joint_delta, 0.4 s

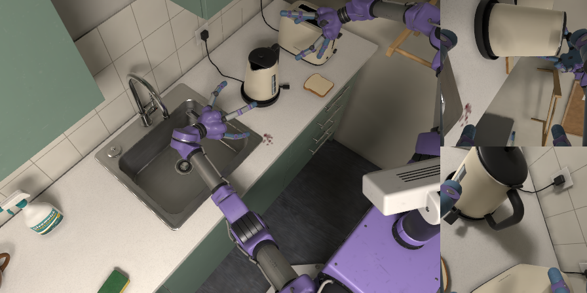R joints -41 126 66 -145 -58 8, 719 -583 240, 64 48 -60, 63 -78 5, 183, tips 0 -103 179, 146 0 158, 0 100 180, -146 0 158. L joints 49 -16 47 -148 99 -65, 715 -189 144, -3 -96 -27, 72 -21 66, 195, tips 0 110 179, 110 0 179, 0 -110 179, -110 0 179. Camera 116 409 1262, 40 -33 -85, -72 -69 -7

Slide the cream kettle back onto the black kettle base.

R500500500500500500512t500492499i500500500m500510499r500500501 L500500499500500500500t500500500i500500500m500501500r500500500
